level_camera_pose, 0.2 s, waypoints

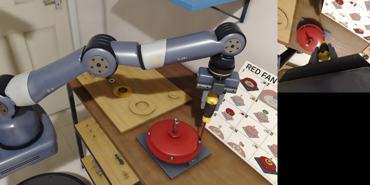R 238 494 572, 0 100 0, 98 0 -20, 31. Base. Camera 715, 2 62 79, 100 -3 0
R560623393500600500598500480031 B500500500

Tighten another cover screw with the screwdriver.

R559623393500600501595500532022
